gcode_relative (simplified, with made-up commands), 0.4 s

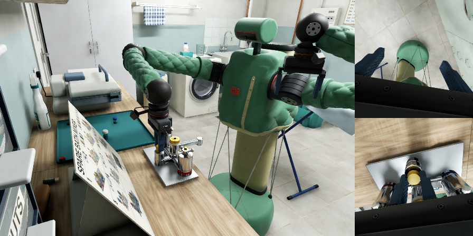R 781 60 950, 0 0 -100, -30 -96 0, 24. L 416 361 1157, -1 0 -100, 50 -86 0, 110. Base. Camera 1226 622 1384, -63 -66 -41, -73 68 2

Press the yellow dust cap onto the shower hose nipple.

T1 G91 G1 X0.3 Y0.8 Z-0.6 A0.0 B0.0 C0.0 S0.0
